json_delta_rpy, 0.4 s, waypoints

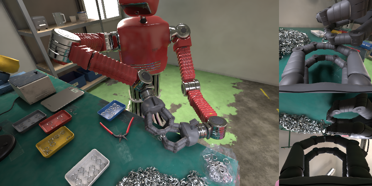R 671 -49 782, 85 16 -50, -21 98 -5, 0, tips 18 -4 130, 18 5 130, -18 5 131, -18 -5 131. L 652 -54 729, -1 -100 -4, -99 0 13, 0, tips 19 5 130, 18 -5 130, -18 -5 130, -18 5 130. Camera 979 -168 1207, -81 10 -58, 17 98 -6

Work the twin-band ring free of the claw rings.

{"right": {"position": {"x": -0.1, "y": 0.0, "z": -0.1}, "thumb": {"thumb_x": 0.1, "thumb_y": 7.4, "thumb_z": -5.0}, "index": {"index_x": 0.0, "index_y": -11.4, "index_z": -8.1}, "middle": {"middle_x": 0.0, "middle_y": -17.0, "middle_z": -10.3}, "ring": {"ring_x": 0.0, "ring_y": 17.0, "ring_z": -10.3}}, "left": {"position": {"x": 3.1, "y": -2.1, "z": -4.4}, "rotation": {"roll": -0.4, "pitch": -5.7, "yaw": -1.4}, "thumb": {"thumb_x": -0.1, "thumb_y": -12.5, "thumb_z": -9.5}, "index": {"index_x": 0.0, "index_y": 20.0, "index_z": -15.0}, "middle": {"middle_x": 0.0, "middle_y": 20.0, "middle_z": -15.0}, "ring": {"ring_x": 0.0, "ring_y": -20.5, "ring_z": -15.0}}}
